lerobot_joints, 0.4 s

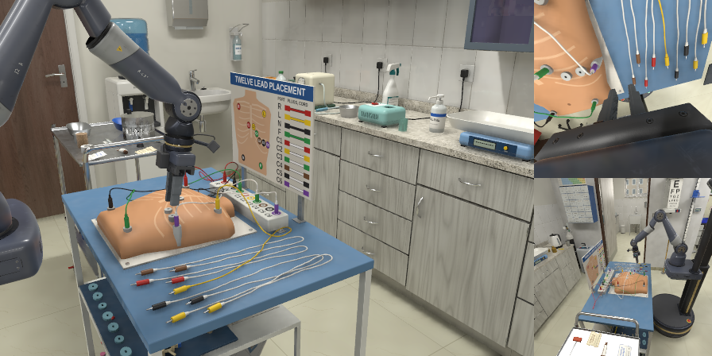R joints 2 43 91 0 57 -1, 468 -12 167, -19 1 -98, -2 -100 0, 21. Torso joints 577. Base. Camera 110 -986 563, 51 80 -32, 84 -54 -1
{"j1.pos": 1.8, "j2.pos": 42.9, "j3.pos": 90.6, "j4.pos": 0.1, "j5.pos": 57.2, "j6.pos": -0.9, "grip.pos": 19, "t1.pos": 577.5, "forward.pos": 0.0, "left.pos": 0.0, "turn_left.pos": 0.0}

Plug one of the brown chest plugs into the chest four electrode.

{"j1.pos": 4.6, "j2.pos": 54.2, "j3.pos": 82.0, "j4.pos": -0.3, "j5.pos": 72.1, "j6.pos": -0.6, "grip.pos": 19, "t1.pos": 577.5, "forward.pos": 0.0, "left.pos": 0.2, "turn_left.pos": 0.0}
